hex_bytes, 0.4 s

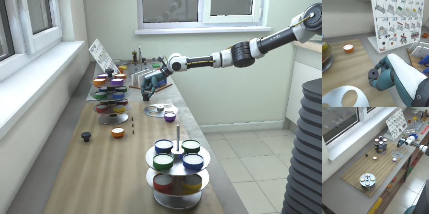R -79 451 1341, -31 86 -40, -79 0 61, 15, tips 15 25 124, 16 65 126, 7 44 63, -10 42 56, -22 41 51. Base. Camera 504, 0 36 93, 100 1 0

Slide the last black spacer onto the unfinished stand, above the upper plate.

B6954276C8B18236C6FF6800800800800800800800800800800800800800800800800800800
